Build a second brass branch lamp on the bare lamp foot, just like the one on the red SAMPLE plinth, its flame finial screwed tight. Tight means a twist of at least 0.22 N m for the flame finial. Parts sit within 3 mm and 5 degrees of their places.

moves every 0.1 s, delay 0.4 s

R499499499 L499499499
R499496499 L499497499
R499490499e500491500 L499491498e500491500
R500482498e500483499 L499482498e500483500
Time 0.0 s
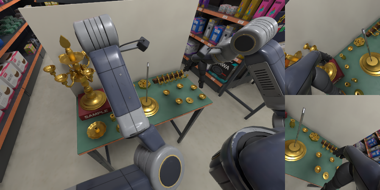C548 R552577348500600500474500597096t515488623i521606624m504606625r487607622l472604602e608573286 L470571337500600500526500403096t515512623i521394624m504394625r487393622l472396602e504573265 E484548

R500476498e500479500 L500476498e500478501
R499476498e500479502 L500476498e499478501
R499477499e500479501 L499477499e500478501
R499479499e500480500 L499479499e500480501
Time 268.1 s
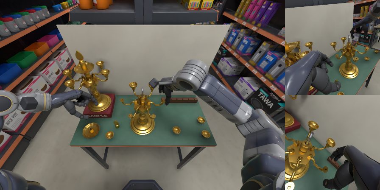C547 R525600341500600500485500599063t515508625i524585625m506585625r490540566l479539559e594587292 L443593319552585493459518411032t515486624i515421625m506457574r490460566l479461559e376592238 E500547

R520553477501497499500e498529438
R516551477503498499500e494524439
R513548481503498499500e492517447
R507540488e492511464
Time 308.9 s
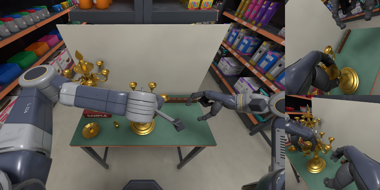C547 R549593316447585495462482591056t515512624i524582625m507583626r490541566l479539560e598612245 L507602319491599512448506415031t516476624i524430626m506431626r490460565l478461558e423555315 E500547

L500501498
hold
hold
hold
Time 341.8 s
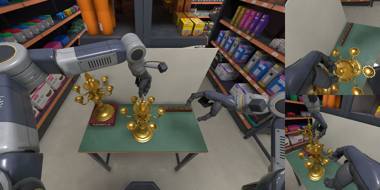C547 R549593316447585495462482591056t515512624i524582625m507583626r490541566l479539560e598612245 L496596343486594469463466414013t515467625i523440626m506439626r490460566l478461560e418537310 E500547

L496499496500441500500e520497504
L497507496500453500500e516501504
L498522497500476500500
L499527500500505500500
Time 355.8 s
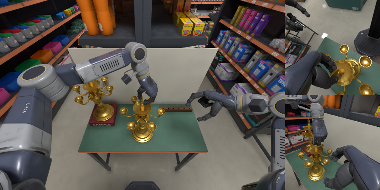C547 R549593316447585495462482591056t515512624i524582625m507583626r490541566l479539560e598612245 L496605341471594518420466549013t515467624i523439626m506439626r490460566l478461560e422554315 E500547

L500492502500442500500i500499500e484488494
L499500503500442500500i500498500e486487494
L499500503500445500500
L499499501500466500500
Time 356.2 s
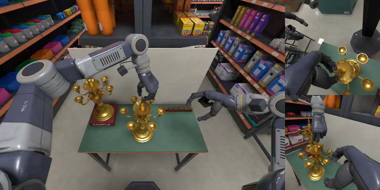C547 R549593316447585495462482591056t515512624i524582625m507583626r490541566l479539560e598612245 L496597342470594516417466544012t515467624i524442625m506439626r490460566l478461560e424551315 E500547

L499499499500488499500i500499500
L499500499
hold
hold
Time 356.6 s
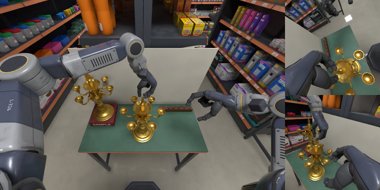C547 R549593316447585495462482591056t515512624i524582625m507583626r490541566l479539560e598612245 L496596342467594489411465470012t515467624i524440625m506439626r490460566l478461560e418545312 E500547

hold
hold
L498499498
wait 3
L499500500500479501500
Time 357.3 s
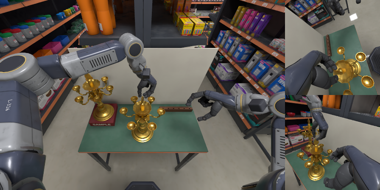C547 R549593316447585495462482591056t515512624i524582625m507583626r490541566l479539560e598612245 L497597342469594487412466466013t515467624i524439625m506439626r490460566l478461560e418544312 E500547

L498500501500458501500e499483496
L497499501501452500500
L496499501501451500500e503481496
L496500500500450500500e507482497
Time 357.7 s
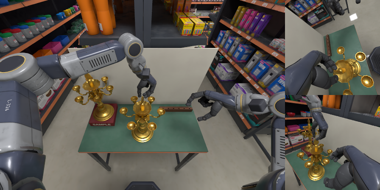C547 R549593316447585495462482591056t515512624i524582625m507583626r490541566l479539560e598612245 L496596342469594486414466462013t515467624i524439625m506439626r490460566l478461560e417544312 E500547

L496499500500450500500e510484498
L496499500500451500500
L496500499500451500500e512501504
L496500498501451500500
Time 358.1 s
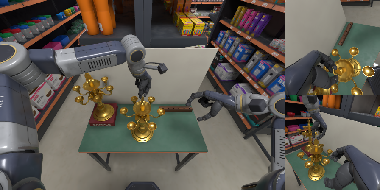C547 R549593316447585495462482591056t515512624i524582625m507583626r490541566l479539560e598612245 L496597343486594469462466414013t515467624i524439625m506439626r490460566l478461560e418537310 E500547

L496499497501451500500
L496499496500450500500e516496503
L497502496500454500500e516498503
L499516497500472500500e510508505
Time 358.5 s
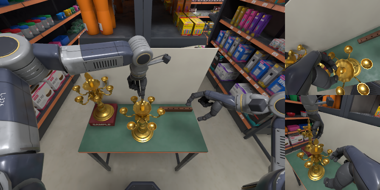C547 R549593316447585495462482591056t515512624i524582625m507583626r490541566l479539560e598612245 L495597343511594467531466411013t515467624i524439625m506439626r490460566l478461560e422532310 E500547

L499528499500494500500e503516506
L499521501500520500500e495510502
L500507502500542499500e487503498
L502500500500551500500e484503497
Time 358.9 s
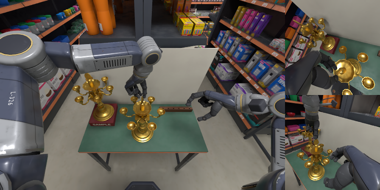C547 R549593316447585495462482591056t515512624i524582625m507583626r490541566l479539560e598612245 L495598342529594483580466451013t515467624i524439625m506439626r490460566l478461560e428532312 E500547

L503499499500552500500
L504499499500553500500e484508498
L504499499500553499500i499502500e485509498
L504500497500552499500i499503500e487513499
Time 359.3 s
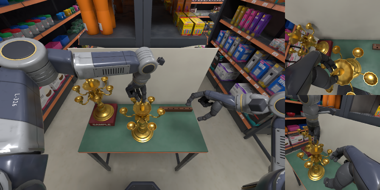C547 R549593316447585495462482591056t515512624i524582625m507583626r490541566l479539560e598612245 L495605343520594472556466424013t515467624i524439625m506439626r490460566l478461560e426536312 E500547

L504500496500552500500e489516500
L503499496500553500500i500503500e495517502
L502499495500553500500i500503499e496518502
L502500494500553499500e500519503
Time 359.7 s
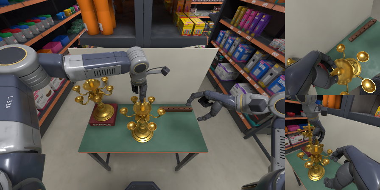C547 R549593316447585495462482591056t515512624i524582625m507583626r490541566l479539560e598612245 L496605343494594466485465407014t515467624i524437626m506439626r490460566l478461560e420539311 E500547

L501500494500552500500i500503499e504519504
L500499494500552500500i500503499e509516505
L499499494500553500500e512512505
L498500494500553500500e514510505
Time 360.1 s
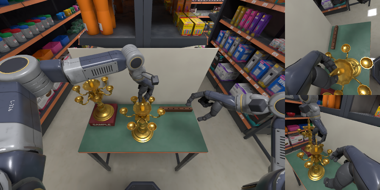C547 R549593316447585495462482591056t515512624i524582625m507583626r490541566l479539560e598612245 L496605342471594481423465446013t515467624i523438626m506439626r490460566l478461560e417546312 E500547

L496500495500553500500e515509505
L496500496500552500500e517507505
L496497496500544500500e516500504
L498483499500506500500
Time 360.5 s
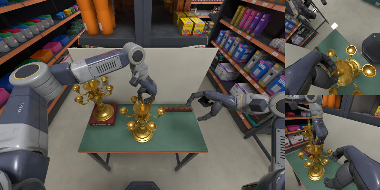C547 R549593316447585495462482591056t515512624i524582625m507583626r490541566l479539560e598612245 L497605342466594507408465518013t515467624i524439625m506439626r490460566l478461560e420552314 E500547

L500471502500464500500
L500478502500445500500e485485495
L500492502500442500500i500499500e484485494
L499499503500442500500i500498501e486486494
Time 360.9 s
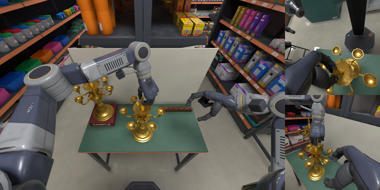C547 R549593316447585495462482591056t515512624i524582625m507583626r490541566l479539560e598612245 L496604341477594525438466570013t515468624i524440625m506439626r490460566l478461560e426554315 E500547

L499500503500441500500
L498499503501441500500e491481493
L497500502501442500500
L496500501500442499500e501478495
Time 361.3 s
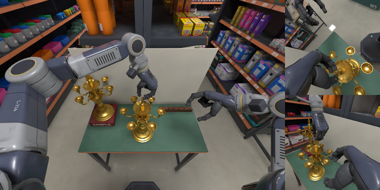C547 R549593316447585495462482591056t515512624i524582625m507583626r490541566l479539560e598612245 L496597342465594501406465504012t515467624i523441625m506439626r490460566l478461560e421548314 E500547

L496499501500441499500e506477496
L496499500500441500500e511480497
L496500499500441500500e514488500
L495499499500441500500e515498504
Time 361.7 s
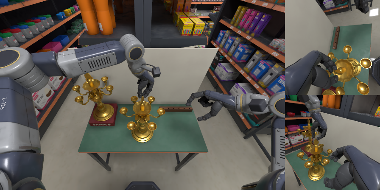C547 R549593316447585495462482591056t515512624i524582625m507583626r490541566l479539560e598612245 L496597342477594474438465430013t515467624i523439626m506439626r490460566l478461560e417540311 E500547

L496499498500442500500
L496500497500442500500
L496500496500445500500e518498504
L497499496500466500500
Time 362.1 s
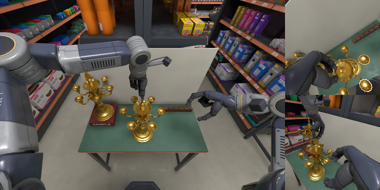C547 R549593316447585495462482591056t515512624i524582625m507583626r490541566l479539560e598612245 L495597343506594466516466407013t515467624i523439626m506439626r490460566l478461560e421532310 E500547

L499499498500488501500
hold
hold
L498516499500499499500
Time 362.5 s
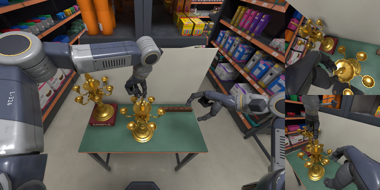C547 R549593316447585495462482591056t515512624i524582625m507583626r490541566l479539560e598612245 L495597342529594481578466448013t515467624i523439626m506439626r490460566l478461560e428532311 E500547

L499529500500502499500
L500521501500521500500e495510502
L501506501501541500500e488502498
L501500501501550500500e484503497
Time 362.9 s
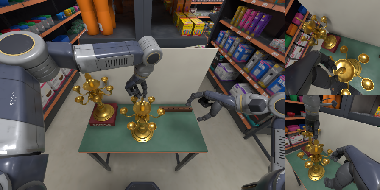C547 R549593316447585495462482591056t515512624i524582625m507583626r490541566l479539560e598612245 L495598342529594483581466452013t515467624i523439626m506439626r490460566l478461560e429532312 E500547

L503499500500552499500
L503499499500552500500e485508498
L504500498500553500500i500501499
L504500497500553500500i500502499e487513499
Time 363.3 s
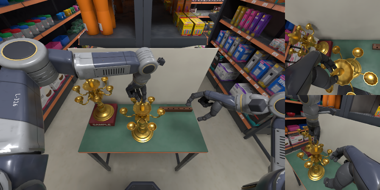C547 R549593316447585495462482591056t515512624i524582625m507583626r490541566l479539560e598612245 L495605343520594472555466424013t515467624i523439626m506439626r490460566l478461560e426536312 E500547

L503499497500552499500e491514500
L503499496500552499500i500503499
L502499495500552500500e496519502
L502500494500553500500e501516503
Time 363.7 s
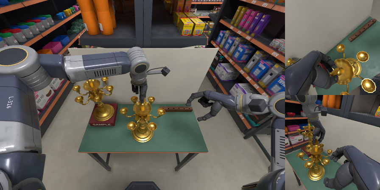C547 R549593316447585495462482591056t515512624i524582625m507583626r490541566l479539560e598612245 L496605343494594466484466407013t515467624i523438626m506439626r490460566l478461560e420539312 E500547

L501500494500553500500e505516504
L500499494500552500500i500503499e507516504
L499499495500552500500i500503499e512513505
L497500495500553500500e514510505
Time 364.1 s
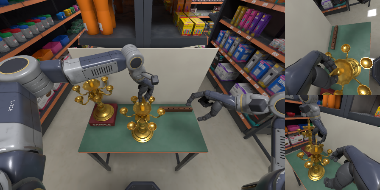C547 R549593316447585495462482591056t515512624i524582625m507583626r490541566l479539560e598612245 L496605342472594480423465446013t515467624i524438625m506439626r490460566l478461560e417546312 E500547

L496500495501553500500i500503500e515508505
L496499496500553500500e516505504
L496497497500545500500e516501504
L498483499500507500500
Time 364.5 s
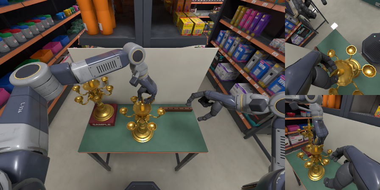C547 R549593316447585495462482591056t515512624i524582625m507583626r490541566l479539560e598612245 L497605342466594506408465518013t515467624i524439625m506439626r490460566l478461560e420552314 E500547

L500471501500468500500i500503499
L500478502500450500500e486485495
L500492502500446500500i500499500e486487495
L499499503500446500500e485489494
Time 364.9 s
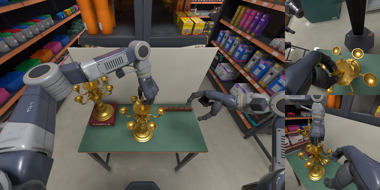C547 R549592316447585495462482591056t515512624i524582625m507583626r490541566l479539560e598612245 L496603341478594526438466571013t515468624i524439626m506439626r490460566l478461560e426554315 E500547

L499500503500446499500i500498501
L499500502501446500500e490485494
L498500502500446500500i500499500e495479494
L497499502500446499500
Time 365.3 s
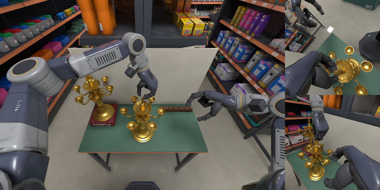C547 R549593316447585495462482591056t515512624i524582625m507583626r490541566l479539560e598612245 L496597342466594504407465511012t515467624i524441625m506439626r490460566l478461560e422548314 E500547

L496499501500446499500
L496500500500446500500e508480497
L496500499500447500500e512478497
L496499499500447500500e513491501
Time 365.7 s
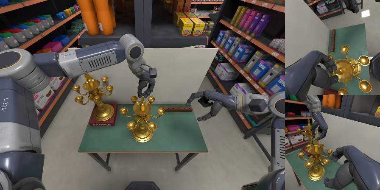C547 R549593316447585495462482591056t515512624i524582625m507583626r490541566l479539560e598612245 L496597343474594478429465439012t515467624i524440625m506439626r490460566l478461560e417541311 E500547

L496499499500446500500e513502505
L496499498500446500500e516500505
L496500497500446500500e518497504
L496500496500446500500e518497503
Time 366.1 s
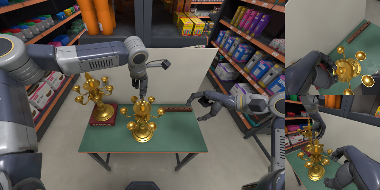C547 R549593316447585495462482591056t515512624i524582625m507583626r490541566l479539560e598612245 L495597343498594466495466406013t515467624i524439625m506439626r490460566l478461560e419533309 E500547

L497502496500450500500e517500504
L498515497500469500500e511508505
L499528498e505514506
L498521499
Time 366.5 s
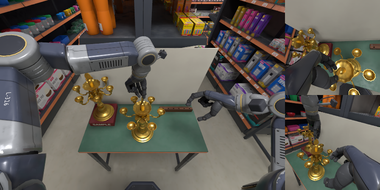C547 R549593316447585495462482591056t515512624i524582625m507583626r490541566l479539560e598612245 L495597342524594476565466433013t515467624i524439625m506439626r490460566l478461560e426532311 E500547

L498507499500500500500
hold
hold
hold
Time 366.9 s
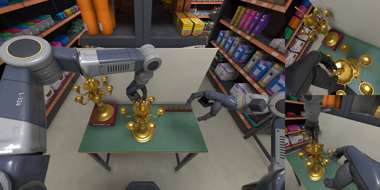C547 R549593316447585495462482591056t515512624i524582625m507583626r490541566l479539560e598612245 L495605342531594486586466461013t515467624i524439625m506439626r490460566l478461560e430535313 E500547

hold
L499501499t500495500i500505500m500506500
L499502499
Li500505500m500506500
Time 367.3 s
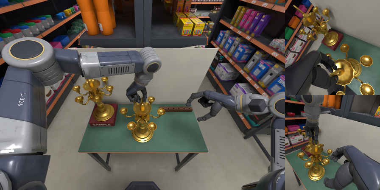C547 R549593316447585495462482591056t515512624i524582625m507583626r490541566l479539560e598612245 L495606342531594486586466462013t515467624i524439625m506439626r490460566l478461560e430536313 E500547

L499500499500503500500t500501500i500504500m500506500
L500500500500519500500t501489496i499505498m500505497r500500499l501499499
L501500501500536499500t502477491i497510496m499509494r500500497l501500497e490500498
L502499501500543499500t503468485i496515493m499512492
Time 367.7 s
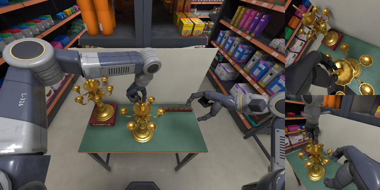C547 R549593316447585495462482591056t515512624i524582625m507583626r490541566l479539560e598612245 L495606342531594486586466462006t515464625i524443626m506444626r490460566l478461560e430536313 E500547

L502499501500544500500t503470486r500500497l501500497
L503499501500544500500i497516493m498513493r500500497l501499497e486503497
L504499500500545499500
L504499499500545499500r500500497l500500498
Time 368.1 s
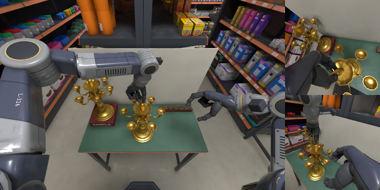C547 R549593316447585495462482591056t515512624i524582625m507583626r490541566l479539560e598612245 L495606343524594476566466434003t516463624i524443626m506446625r490460564l479461558e428536313 E500547

L503499499499545499500t502471487r500499497l500500498e487511499
L504499498499545499500m503509495l500500498
L504499497499545499500e492512500
L504499496499545499500t499471486i498518492m502507496r500499498l500499499
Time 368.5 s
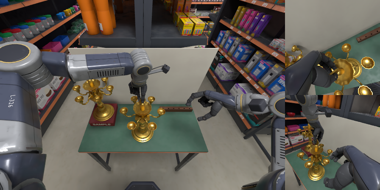C547 R549593316447585495462482591056t515512624i524582625m507583626r490541566l479539560e598612245 L495606343503594467511467406001t516462624i522443625m503448624r490460561l479460555e422537312 E500547

L504499495498544500500t496471486i498519492m499507496l500499499
L503499495498539500500
L502499494498533500500t494471486i498518493m499506497r500499499l500499499e503512503
L502499494498530501500e505508503
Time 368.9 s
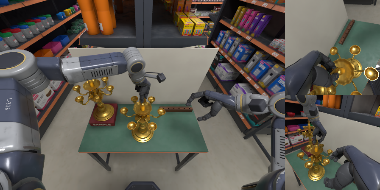C547 R549593316447585495462482591056t515512624i524582625m507583626r490541566l479539560e599612245 L496606343481594473450467420002t520463624i522441626m507450624r490459558l479460553e418542311 E500547

L501499494497529501500t493471486m500503499r499499499e508508504
L501499494497528501500
L500499494497527501500t491471486m500502499r500499499
L500499494497524502500
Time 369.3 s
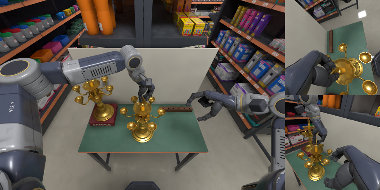C547 R549593316447585495462482591056t515512624i524582625m507583626r490541566l479539560e598612244 L496606343470595488415468458001t521463624i523441626m506451623r490458557l478459551e416548311 E500547

L500499494497520502500t489471485m500499500
L499499494497514502500t488472486m499506495
L499500494497509502500
hold
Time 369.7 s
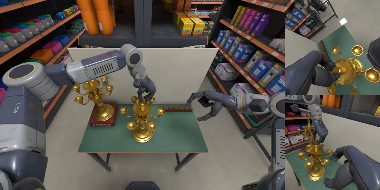C547 R549593316447585495462482591056t515512624i524582625m507583626r490541566l479539560e598612244 L496606344468595500406468493001t522463624i524440626m506453622r490458556l478458551e417551312 E500547

Lt486471486i498519492m501501500
hold
hold
hold
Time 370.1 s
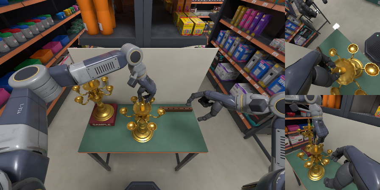C547 R549593316447585495462482591056t515512624i524582625m507583626r490541566l479539560e598612244 L496606344469595506406468508000t522463624i523440626m504457619r490457556l478458551e418554313 E500547

L499499498500500500500i497518493m500500501
hold
hold
hold
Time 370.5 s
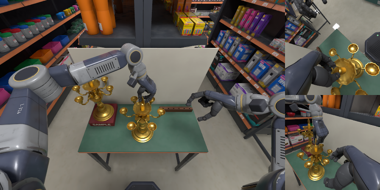C547 R549593316447585495462482591056t515512624i524582625m507583626r490541566l479539560e598612244 L496606344469595506406468509000t523463624i524440626m505456619r490457556l478458551e418554313 E500547

L500500500500500500500
hold
Lt485471485i497519492
L500500500
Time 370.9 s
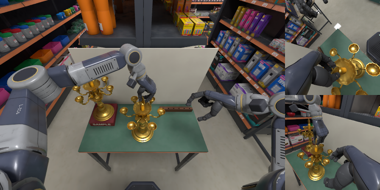C547 R549593316447585495462482591056t515512624i524582625m507583626r490541566l479539560e598612245 L497606344470595507405470507000t523463624i524440626m505456620r490457556l478458551e418554313 E500547

Lt488472487i497516494m500501500
L499500498498502503500t495487495i498508497m500500499
L499500495495503505500t499500500i499500500
L499500495495503506500t500502500i500498500m500499500
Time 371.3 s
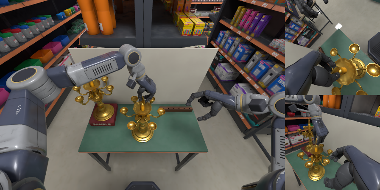C547 R549593316447585495462482591056t515512624i524582625m507583626r490541566l479539560e598612245 L497606345471595508405471506000t523463624i525440626m505456620r490457556l478458551e417555313 E500547

Lt499503500i501497500m500497500
L498499495t499503500i501496500m500495501
Lt496507500i500493500m500486503r500501502l500501502
L497499496499500500500t494516500i500487499m501477504r500501504l500501503
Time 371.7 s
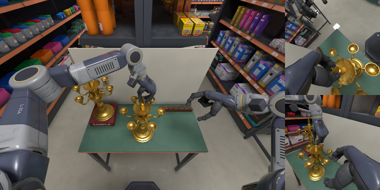C547 R549593316447585495462482591056t515512624i524582625m507583626r490541566l479539560e598612245 L496606344468595505406468509002t524464624i523439626m505455620r490457556l478458551e418554313 E500547

L498500498t494518500i500484498m501474504r500503505l501503504
Lt495513500i500484498m501480502r500501506l501501505
Li500494500m500489501
Li500501501r500500504l500500503
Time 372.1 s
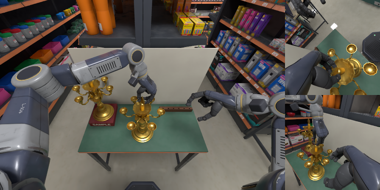C547 R549593316447585495462482591056t515512624i524582625m507583626r490541566l479539560e598612245 L496605343466594505407466510016t522470625i524432626m505446622r490458557l478459552e420553314 E500547

hold
Lm500499500r500500502l500500502
hold
hold
